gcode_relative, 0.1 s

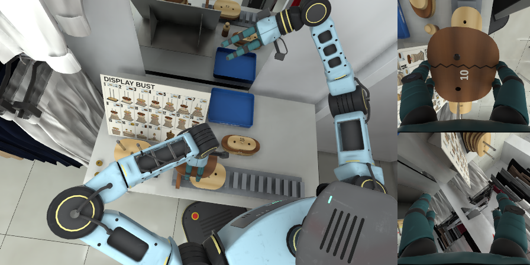R 585 -85 475, 23 74 -64, -52 65 56, 112, tips 19 -66 131, 19 66 131, -19 66 131, -19 -66 131. L 341 112 253, 0 1 -100, -88 47 0, 112, tips 18 64 132, 19 -65 131, -19 -65 131, -19 64 132. Base. Camera 203 226 1006, 28 -20 -94, -35 -93 9

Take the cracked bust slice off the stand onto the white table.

T1 G91 G1 X0.1 Y-0.3 Z-0.1
T2 G91 G1 X-8.5 Y-14.1 Z-10.7 A0.0 B0.0 C0.0 S98.0
